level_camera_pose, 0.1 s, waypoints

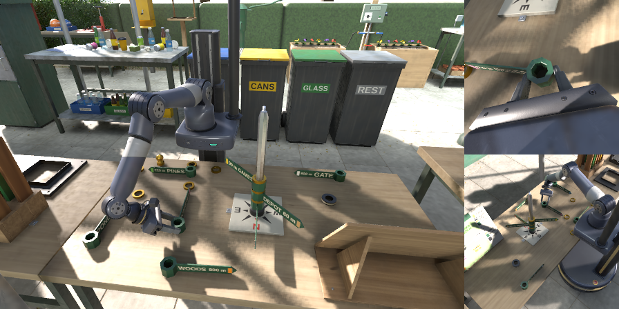R -208 705 633, 73 64 25, 32 0 -95, 48. Base. Camera 729, 0 54 84, 100 0 0
R448676408573564525532500405048 B500500500

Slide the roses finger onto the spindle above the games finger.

R448676408573564525532501405035
